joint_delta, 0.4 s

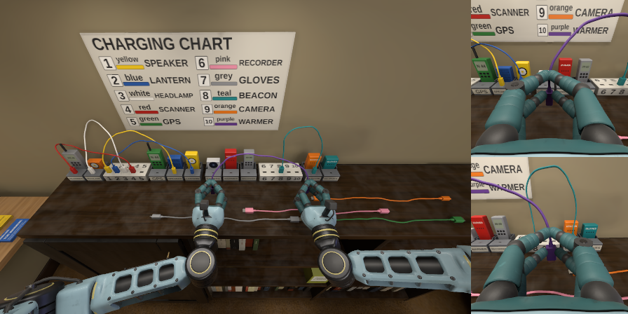R joints 66 62 -118 126 131 80 30, 493 -227 111, 100 0 0, 0 -100 -1, 0, tips 18 -4 131, 19 5 132, -19 16 131, -19 -10 130. L joints 25 33 -76 116 122 76 0, 493 68 112, 100 0 0, 0 -100 -1, 0, tips 19 3 131, 19 -6 132, -19 -11 130, -19 11 130. Torso joints 867. Base. Head 0 43. Camera 135 -7 573, 73 0 -68, 0 -100 0

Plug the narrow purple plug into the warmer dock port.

R500497501501502503497500t500527481i500459465m500460473r500538472 L499504501502500499503500t500471479i500541466m500538472r500462471 B500478500 E500500
